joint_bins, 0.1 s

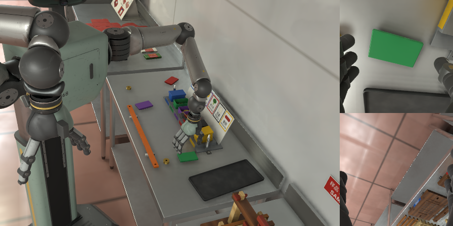R joints -14 147 35 101 -84 55 40, 456 -310 549, 0 0 -100, 0 100 0, 126, tips 0 -75 145, 23 74 147, 0 74 147, -23 74 147. L joints 91 82 -120 115 -62 -12 9, 360 439 74, 0 -1 -100, 37 93 -1, 100, tips 0 60 145, 23 -59 147, 0 -59 147, -23 -59 147. Torso joints 817. Base. Camera 961 -611 1101, -47 67 -58, 77 63 11

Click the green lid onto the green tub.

128 128 128 128 128 128 128 255 128 128 128 128 128 128 128 128 128 128 128 128 128 129 129 129 126 127 120 205 128 128 128 128 128 128 128 128 128 128 128 128 128 128 128 128
